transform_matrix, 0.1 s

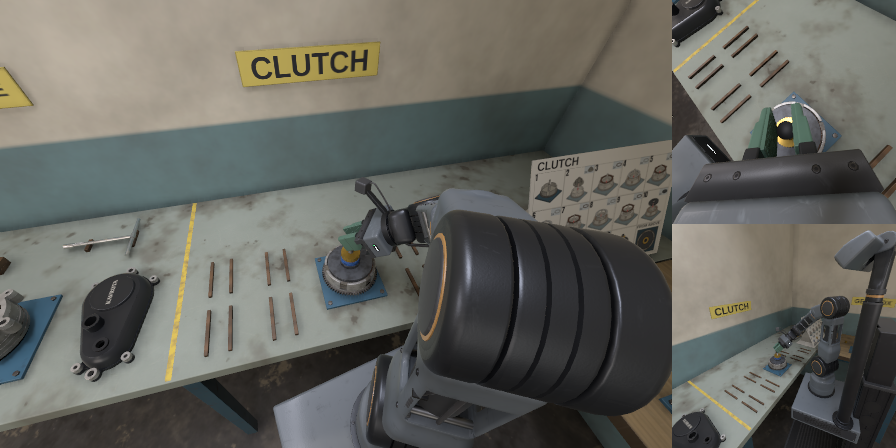R 377 -54 149, 57 56 -61, 70 -71 0, 21. Base. Head -23 46. Camera 14 135 611, 64 -28 -72, -39 -92 0
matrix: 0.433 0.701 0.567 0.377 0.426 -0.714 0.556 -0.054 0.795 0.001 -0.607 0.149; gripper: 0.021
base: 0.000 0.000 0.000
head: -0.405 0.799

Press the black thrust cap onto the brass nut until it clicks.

matrix: 0.432 0.700 0.568 0.377 0.426 -0.714 0.556 -0.053 0.795 0.002 -0.607 0.144; gripper: 0.000
